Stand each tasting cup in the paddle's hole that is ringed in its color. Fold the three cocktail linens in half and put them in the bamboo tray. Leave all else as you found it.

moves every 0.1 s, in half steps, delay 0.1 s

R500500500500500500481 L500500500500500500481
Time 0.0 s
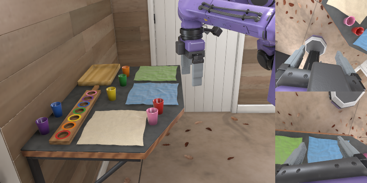C525 R555594536500600500514500401094e609516476 L537574429500600500486500599094e596536371

R493502489500496500500 L497504492500500502500
R481504472500488500500 L492508479498498504500
R465508447500480500500 L486516461499498508500
R450510427500470500500 L480522444497496510500
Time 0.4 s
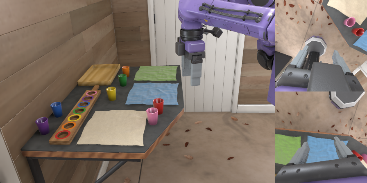C525 R553595533500600500518500402075e608516475 L537575428498600499485500599075e596536370

R443512413500466500500 L477526434497496512500
R438514408500464500500 L475526430497494514500
R438516408500464500500e498502498 L475526432497496514500
R436516408500462500500e498496516 L475526432497496514500
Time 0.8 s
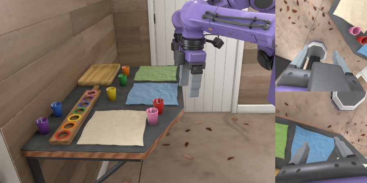C525 R543597519500600500537500407075e608517471 L533579416491600498483500598075e596536360

R436514408498462502500 L475528432495496515500
R436514408498462502500e484500518 L477528432495494515500
R436514408498462502500e477506512 L477528432495496515500
R438514408500462500500e469512507 L475526430497496514500
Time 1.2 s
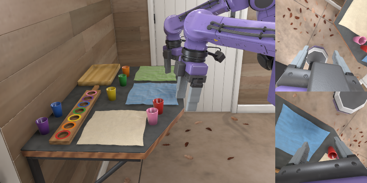C525 R532600503500600500558500418075e606517473 L528584404482598495480501598075e598538350

R438516408500462500500e465516510 L475526432497496514500
R438516408498464500500e461520510 L475526432497494514500
R436516408498464500500e456524506 L477528432497494514500
R437514410498464500500e453532495 L475526432495494515500
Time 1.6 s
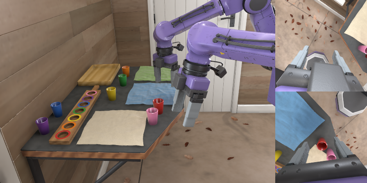C525 R521603486501600500575500433075e600520475 L524589392474596493477500597075e601541341

R439518410500462502500 L475526430495496515500
R443522413500462502500 L475526430495496515500
R452532418500466502500 L477526434497496514500
R463542427498470500500e458538498 L480524440497496512500
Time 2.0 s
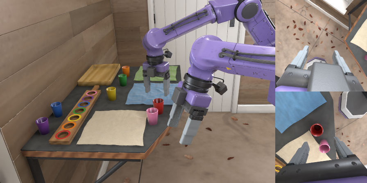C525 R510606471500600501588500452075e592526473 L520594380466593490474501597075e603544334

R474546440498476500500e464534500 L483520449497496510500
R481540456498482500500e474528499 L486514461497496508500
R487528471500488502500e485520493 L491508475
hold
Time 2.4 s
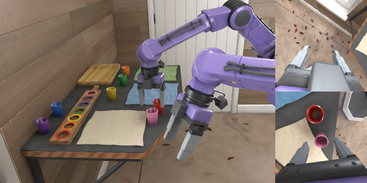C525 R506613461501600500594499465075e585533473 L516597372460591488472500596075e606546329

hold
hold
hold
R500502500
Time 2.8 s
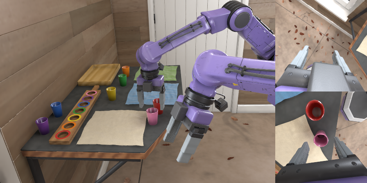C525 R505614459500600500594500467075e584534472 L516597371460591488472500596075e606547328

R500510500
R500520500 L500500500
R500532502
R500542502
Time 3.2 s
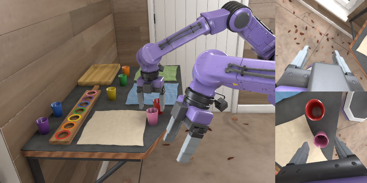C525 R505616459500600500594500467075e584534472 L516597371460591488472500596075e606547328

R500548500
R500548500498502500500
R500540500
R500528500
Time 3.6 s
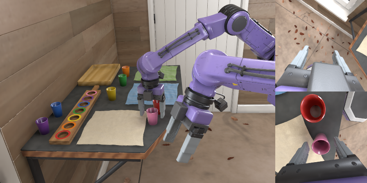C525 R505623459500600500594500466075e582537471 L516597371460591488472500596075e606547328

R502516500
hold
hold
hold
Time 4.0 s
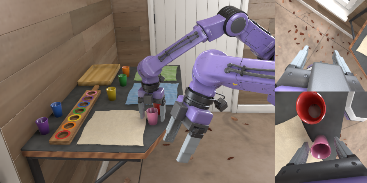C525 R505627459500600499594500466075e581538471 L516597371460591488472500596075e606547328

R500498500500500500497
hold
R500500500500500500497
R500500500
R500500500500500500497
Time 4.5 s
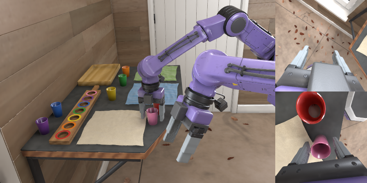C525 R505627459500600499594500466069e581538471 L516597371460591488472500596075e606547328

hold
R500500500500500500497
hold
R500500500500500500497
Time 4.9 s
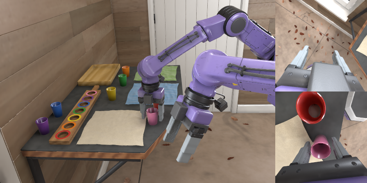C525 R505627459500600499594500466063e581538471 L516597371460591488472500596075e606547328

hold
R500500502500500500497
hold
R500500502500500500497
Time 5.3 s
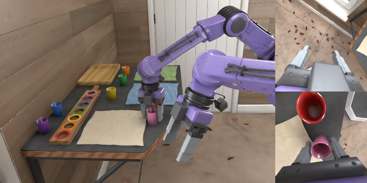C525 R505627459500600499594500466057e581538471 L516597371460591488472500596075e606547328

hold
R500498500500500500497
hold
R500500500500500500497
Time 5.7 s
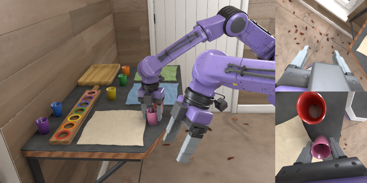C525 R505627460500600500594500466051e581538471 L516597371460591488472500596075e606547328

hold
R500500500500500500497
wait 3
R500496500 L500496500
R500484500e500486496 L500484500e502486498
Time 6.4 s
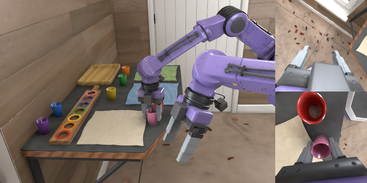C525 R505627460500600500594500466048e581538471 L516597371460591488472500596075e606547328

R500468500e500468496 L500468500e502468498
R502448500e500452498 L500448500e502452498
R502436500e502444500 L502436500e502444500
R502436500e502444502 L502436502e502444500
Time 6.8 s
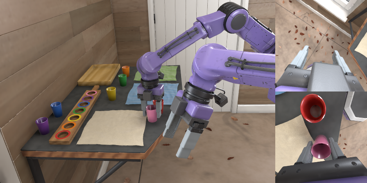C525 R505623460500600500594500466048e581534471 L516593371460591488472500596075e606542328

R500444500e500448500 L500444502e502446500
R500450500e498450500 L500450500e500448500
R500450500e498450500 L500450500e502448500
R500450500e500450500 L500450500e502450498
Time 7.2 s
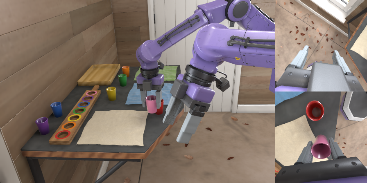C525 R505612460500600500594500466048e581524471 L516582371460591488472500596075e606533328

R502452500e498452500 L500454500e500452498
R502462500e496456498 L500464500e500456496
hold
hold
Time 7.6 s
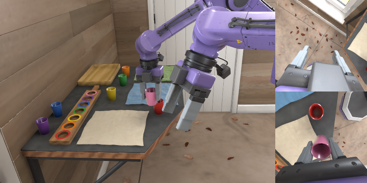C525 R505604460500600499594500466048e581515471 L516574371460591488472500596075e606524328

L500500500
hold
hold
hold
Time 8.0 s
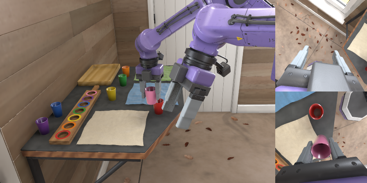C525 R505603459500600500594500466048e581514471 L516573371460591488472500596075e606523328

R500498500 B500500499
B500500493
B500500480
R500500502 B500500465
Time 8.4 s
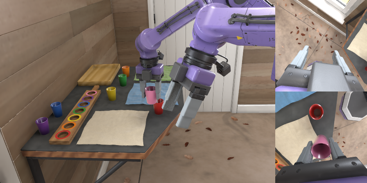C525 R505603460500600500594500465048e581514471 L516573371460591488472500596075e605523328

R501500506 L499498506 B500500451
R501500508 L499498508500502500500 B500500440
B500500431
B500500425
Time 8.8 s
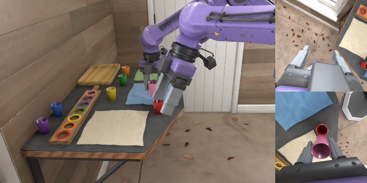C525 R510603480500600500589500454048e587514481 L509573391459591494485500599075e592523336

R502498502 B500500422
B500500422
B500500425
B500500430
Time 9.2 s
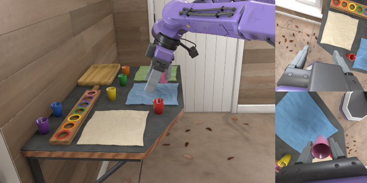C525 R523603512500600500576500435048e599514497 L503573425458591503507500600075e572523354

R500498498 B500500439
B500500450
B500500463
R500498496 L500500496 B500500477
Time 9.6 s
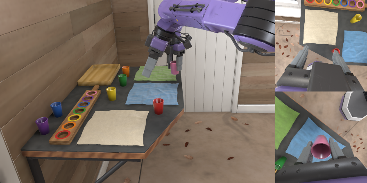C525 R539603536500600499564500423048e611514507 L504573454459591510525500597075e559523371

R498500496 L500500496
R497500494 L499500494 B501500500
B503500502
B505500501
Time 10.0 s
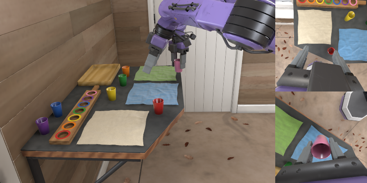C525 R543603541500600500560500420048e613514509 L505573460460591512529500596075e557523375

L500500500500498500500 B507500500
L500500502 B509500500
B510500500
B510500500
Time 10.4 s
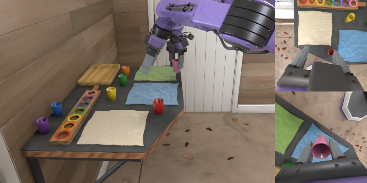C525 R541603541500600500560500420048e611514510 L502573460460591512528500596075e554523376

B510500500
R500498500 B510500500
B510500499
B509500499
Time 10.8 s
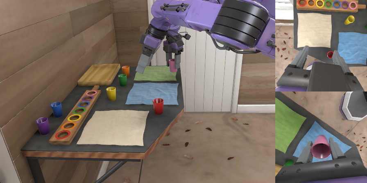C525 R537603543500600500561500420048e607514512 L498573462460591512528500596075e551523377

B507500500
L500500500 B505500500
B503500500
hold
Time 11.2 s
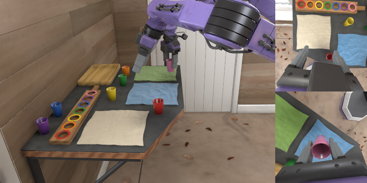C525 R534603545500600500560500420048e604514513 L495573464460591512528500596075e548523379

hold
hold
hold
hold
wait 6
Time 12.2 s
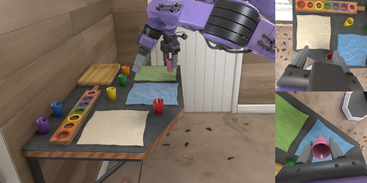C525 R534603545500600500560500420048e604514513 L495573464460591512528500596075e547523379

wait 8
B501500500
hold
hold
hold
hold
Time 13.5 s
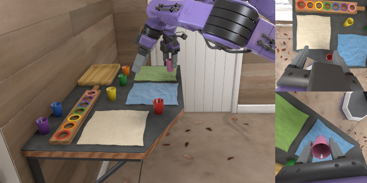C525 R533603545500600500560500420048e604514513 L495573464460591512528500596075e547523379

hold
hold
hold
hold
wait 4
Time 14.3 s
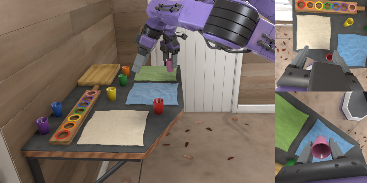C525 R534603545500600500560500420048e604514513 L495573464460591512528500596075e547523379

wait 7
L504506504500494498500
L509514507501486494500
L515526513501476490500
L518532516503468488500
L520536518503464488500
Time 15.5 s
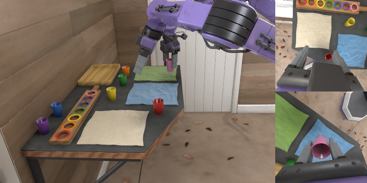C525 R534603545500600500560500420048e604514513 L496575465462592510521499598075e547523381

L520538520503464488500
L522536520503464488500
L522538520503464486500
L522536518503464486500
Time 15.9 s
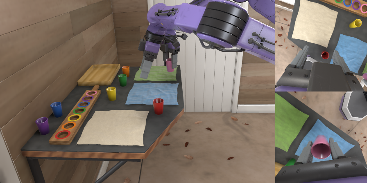C525 R534603545500600500560500420048e604514513 L500582468467595503500497600075e545524388

L522536520503464486500
L522536520503464486500
L522536520503464486500
L522536520503464488500
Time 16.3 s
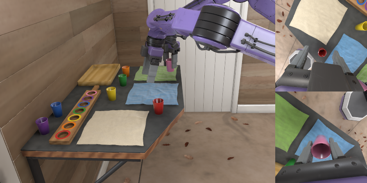C525 R534603545500600500560500420048e604514513 L503587471474597499480496598075e544527394

L522536520503464488500
L522536520503464488500
L520536518503464486500
L520536518505464485500
